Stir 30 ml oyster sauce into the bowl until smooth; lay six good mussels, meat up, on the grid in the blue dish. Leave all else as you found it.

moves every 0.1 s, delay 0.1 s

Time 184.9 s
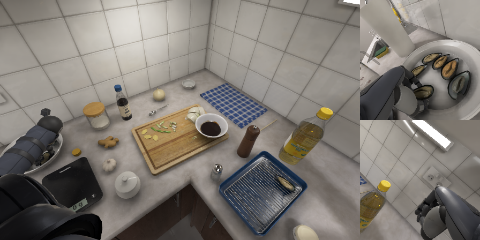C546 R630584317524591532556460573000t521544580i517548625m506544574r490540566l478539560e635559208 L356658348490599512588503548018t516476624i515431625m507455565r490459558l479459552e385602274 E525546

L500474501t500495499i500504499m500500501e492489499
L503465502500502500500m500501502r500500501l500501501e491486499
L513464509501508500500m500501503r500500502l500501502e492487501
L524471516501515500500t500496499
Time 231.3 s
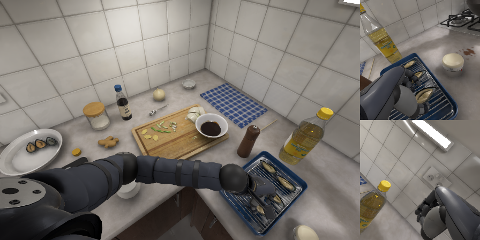C546 R630584317524591532556460573000t521544580i517548625m506544574r490540566l478539560e635559208 L567649298518595475412505454028t515483624i515424625m507456574r490460566l478461559e458616314 E525546

L497466520500490500500
L495472528500485500500e501491509
L495478530500483500500
L495483529500484500500
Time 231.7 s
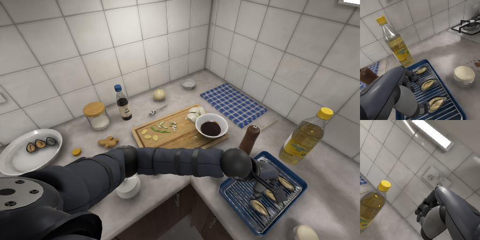C546 R630584317524591532556460573000t521544580i517548625m506544574r490540566l478539560e635559208 L567635305522595478419505442028t515483624i515424625m507456574r490460566l478461559e459612317 E525546

L496485526500486500500
L497490518500490500500
L499496508
hold
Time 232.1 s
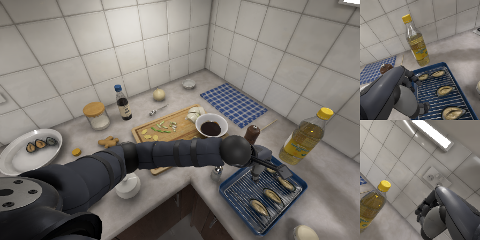C546 R630584317524591532556460573000t521544580i517548625m506544574r490540566l478539560e635559208 L565629316526595482432505427028t515483624i515424625m507456574r490460566l478461559e460611319 E525546

L500500500
hold
L494494506499497499500
L486486514497493498500
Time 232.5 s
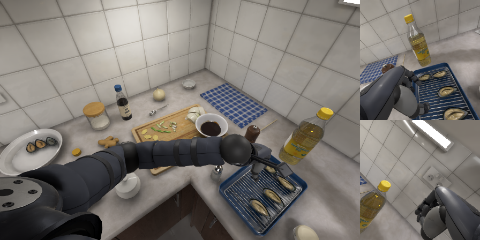C546 R630584317524591532556460573000t521544580i517548625m506544574r490540566l478539560e635559208 L565629317526595483433505426028t515483624i515424625m507456574r490460566l478461559e460611319 E525546

L476477523495489497500
L469471530493486496500
L464469533493484495500e473491508
L463469533493483495500e473490508
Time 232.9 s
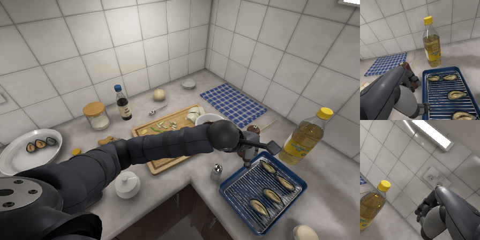C546 R630584317524591532556460573000t521544580i517548625m506544574r490540566l478539560e635559208 L556620325533593481444502417028t515483624i515424625m507456574r490460566l478461559e453609321 E525546

L462471532493482496500e473490507
L460473531493482496500
L459475530494482496500
L457478529494481496500
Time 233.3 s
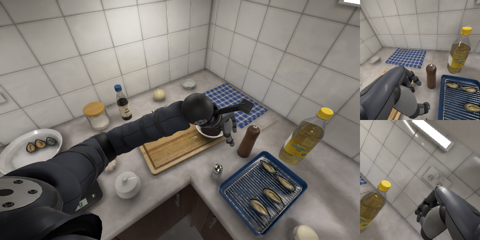C546 R630584317524591532556460573000t521544580i517548625m506544574r490540566l478539560e635559208 L541607339544588481468496405028t515483624i515424625m507456574r490460566l478461559e441605324 E525546

L456481528494481496500
L456483526494481496500
L455486524495481497500
L454489523495481497500
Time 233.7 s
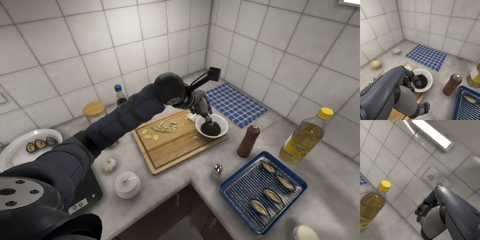C546 R630584317524591532556460573000t521544580i517548625m506544574r490540566l478539560e635559208 L523598351554583488495489401028t515483624i515424625m507456574r490460566l478461559e429602323 E525546

L453492521495481498500
L451495520496481498500e469491490
L450498518497481498500e467491487
L449500516497480499500e468492485
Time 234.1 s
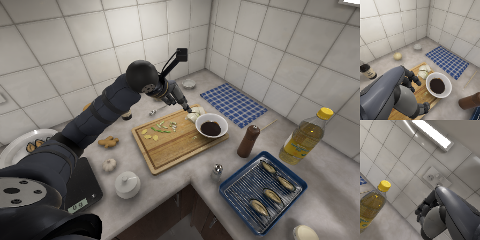C546 R630584317524591532556460573000t521544580i517548625m506544574r490540566l478539560e635559208 L502595361559580498522482404028t515483624i515424625m507456574r490460566l478461559e417600319 E525546

L449504514496480499500
L448507513497480500500
L447511511497480500500
L446514509498480501500
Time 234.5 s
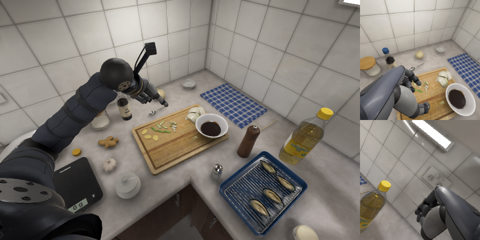C546 R630584317524591532556460573000t521544580i517548625m506544574r490540566l478539560e635559208 L481596368560579512548476416028t515483624i515424625m507456574r490460566l478461559e403597312 E525546

L447517508498481501500
L447519506498481502500
L447522504498481502500
L448523503498482502500
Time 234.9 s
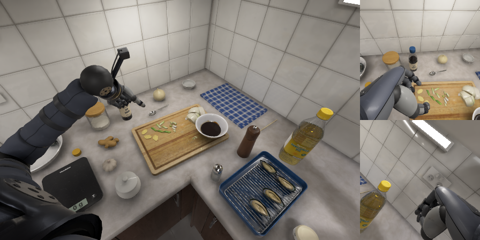C546 R631584317524591532556460573000t521544580i517548625m506544574r490540566l478539560e635559208 L458603372554581525570474433028t515483624i515424625m507456574r490460566l478461559e392595300 E525546

L448523501498482503500
L448522500498482503500e491505475
L448522499498482503500e493505476
L447521499498483503500e495506478
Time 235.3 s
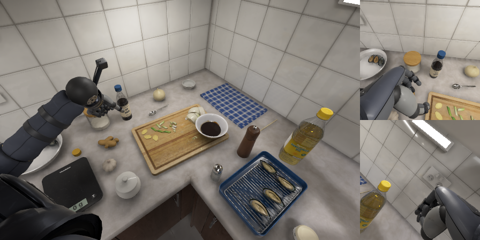C546 R630584317524591532556460573000t521544580i517548625m506544574r490540566l478539560e635559208 L435613373543583536586475455028t515483624i515424625m507456574r490460566l478461559e387597288 E525546

L447520498498483503500e496506479
L447520496498484504500
L447519495497484504500
L447518494497484504500
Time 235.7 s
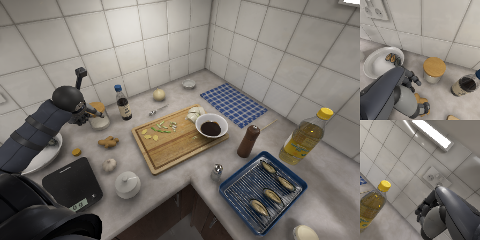C546 R630584317524591532556460573000t521544580i517548625m506544574r490540566l478539560e635559208 L412621373530585543595478478028t515483624i515424625m507456574r490460566l478461559e385600279 E525546

L447517492497485504500e497501487
L447517491497485504500e496499488
L447515490497486505500e497499490
L447514489497486505500e498499492
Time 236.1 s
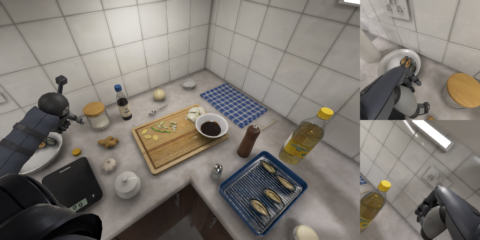C546 R630584317524591532556460573000t521544580i517548625m506544574r490540566l478539560e635559208 L388629370516589544598483500028t515483624i515424625m507456574r490460566l478461559e384601273 E525546

L447513487497487505500e497497493
L447512486496487505500
L447511484496488505500
L447510483496489505500
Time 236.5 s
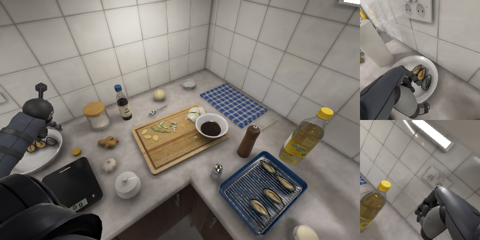C546 R630584317524591532556460573000t521544580i517548625m506544574r490540566l478539560e635559208 L365635365501591541597490520028t515483624i515424625m507456574r490460566l478461559e383600270 E525546

L448509481495489506500e495493498
L450508481495490506500e494491499
L457506483496492505500e496493500
L466504486497494504500e497495500
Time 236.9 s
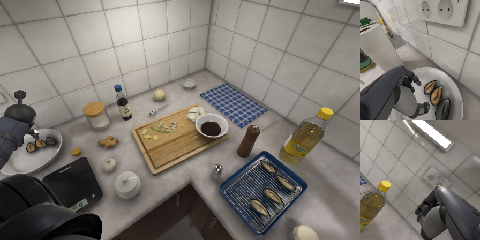C546 R630584317524591532556460573000t521544580i517548625m506544574r490540566l478539560e635559208 L342639357488593534594499535028t515483624i515424625m507456574r490460566l478461559e381597269 E525546

L479502491498496502500
L491501496499498501500
hold
hold
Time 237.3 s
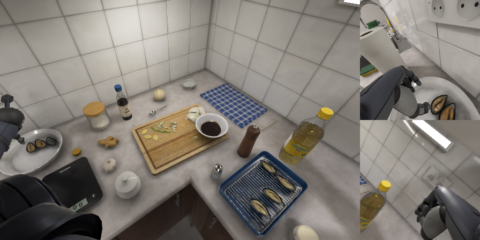C546 R631584317524591532556460573000t521544580i517548625m506544574r490540566l478539560e635559208 L332640352484594530591503541028t515483624i515424625m507456574r490460566l478461559e380596269 E525546

L501500501500499500500
L500504504500495500500
L499508507499490499500
L499510510499486499500
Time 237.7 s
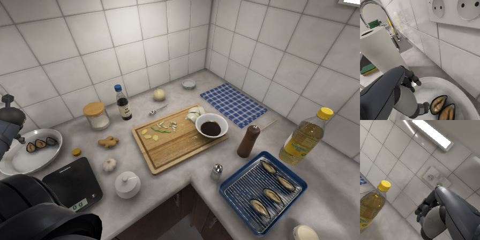C546 R630584317524591532556459573000t521544580i517548625m506544574r490540566l478539560e635559208 L332641353482594529590503544028t515483624i515424625m507456574r490460566l478461559e381596271 E525546

L499511512499485499500
L499513512499484498500
L499514510499485498500
L499517506500490499500
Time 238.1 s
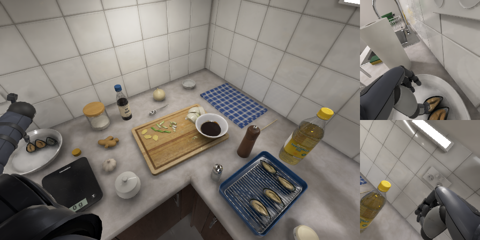C546 R630584317524591532556460573000t521544580i517548625m506544574r490540566l478539560e635559208 L331646357479595524578502562028t515483624i515424625m507456574r490460566l478461559e384596284 E525546

L500521503500495500500
L501520501
L500515500
L500511500
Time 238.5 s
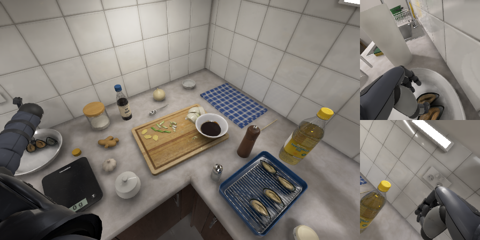C546 R630584317524591532556460573000t521544580i517548625m506544574r490540566l478539560e635559208 L331654359477595521572502570028t515483624i515424625m507456574r490460566l478461559e389598292 E525546

L501510500
L499508498
L496505496
L493501494
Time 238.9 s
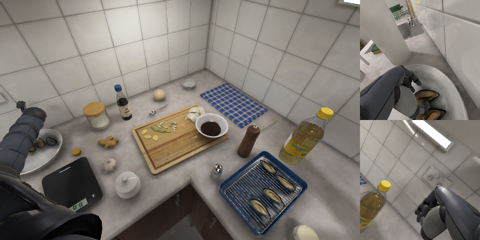C546 R630584317524591532556460573000t521544580i517548625m506544574r490540566l478539560e635559208 L331658359477595521572502569028t515483624i515424625m507456574r490460566l478461559e390599293 E525546

L492501493
L494501495
hold
L502502501
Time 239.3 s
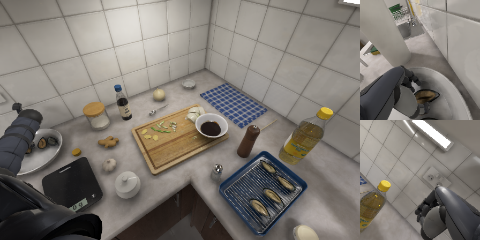C546 R630584317524591532556460573000t521544580i517548625m506544574r490540566l478539560e635559208 L328658357477595521572502569029t515484624i515424625m507456574r490460566l478461559e389599291 E525546

L505502503
L504502503t500499500
L502502502t499501500
Lt499502500
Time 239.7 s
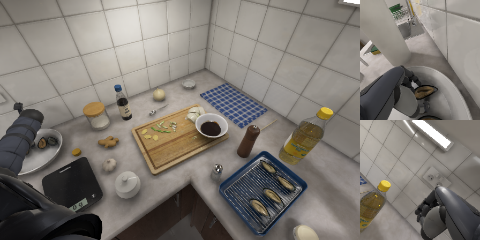C546 R630584317524591532556460573000t521544580i517548625m506544574r490540566l478539560e635559208 L329658358477595521572502569026t516481624i515424625m507456574r490460566l478461559e389599292 E525546

hold
L500502501500501500500t499503500
L500501500500506500500t499504500e494498492
L499501499500511500500
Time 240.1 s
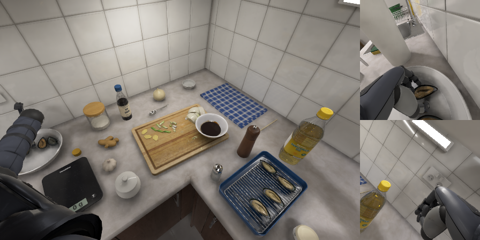C546 R630584317524591532556460573000t521544580i517548625m506544574r490540566l478539560e635559208 L329658358477595521572502569026t515481624i515424625m507456574r490460566l478461559e389599292 E525546

L498501498499514500500t499504501
L498502498499513500500
L499502498500509500500
Lt497501500
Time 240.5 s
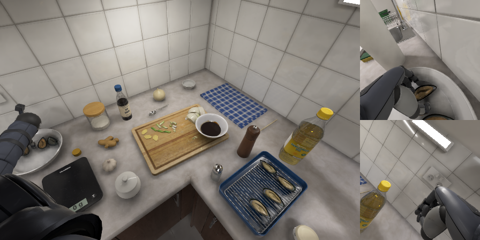C546 R630584317524591532556460573000t521544580i517548625m506544574r490540566l478539560e635559208 L329658357481595525583502556030t517485625i515424625m507456574r490460566l478461559e386598285 E525546

Lt496500500
hold
Lt497496500i500504500
L499502499t498495499i500505500
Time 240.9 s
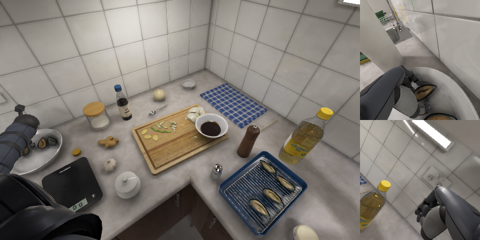C546 R630584317524591532556460573000t521544580i517548625m506544574r490540566l478539560e635559208 L329658357482595526585501553030t516485625i515424625m507456574r490460566l478461559e385598283 E525546

Lt498494499
L498502498i500505500
Lt499496500i500505500
Lt499496500
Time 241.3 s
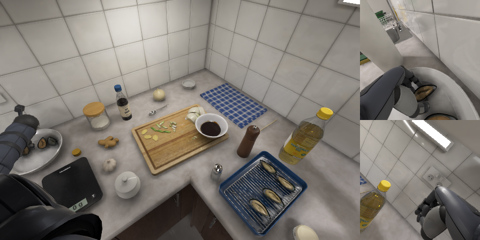C546 R630584317524591532556460573000t521544580i517548625m506544574r490540566l478539560e635559208 L328658357482595526585501553023t515481624i515429625m507456574r490460566l478461559e385598283 E525546

L500502500i500505500
Lt499495500i500505500
Lt500497499i501503499
Lt500493499i501506498m500500497r500500497l501500498
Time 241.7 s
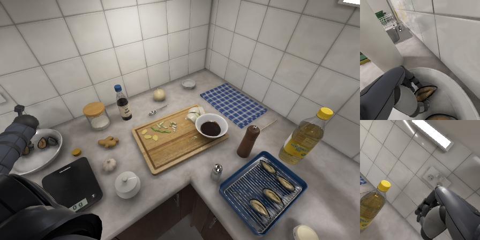C546 R630584317524591532556460573000t521544580i517548625m506544574r490540566l478539560e635559208 L328658357482595526585501553020t516479624i515433626m507456574r490460566l478461559e385598283 E525546

hold
Lt500492499i501506499m500500497r500500497l501500497
Lm500500497r500500497
Lt500492499m500500497l500500498
